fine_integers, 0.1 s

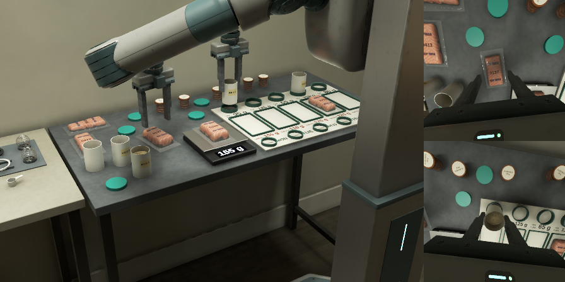R 601 59 102, 0 0 -100, 0 -100 0, 54. L 528 378 77, 0 0 -100, 19 -98 0, 76. Base. Camera -828 911 761, 78 -42 -47, -48 -88 -1
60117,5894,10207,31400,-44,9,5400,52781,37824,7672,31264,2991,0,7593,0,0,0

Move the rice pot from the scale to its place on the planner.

60252,5885,9402,31398,-44,7,4608,52800,37857,6294,31272,2991,15,7593,16,9,0
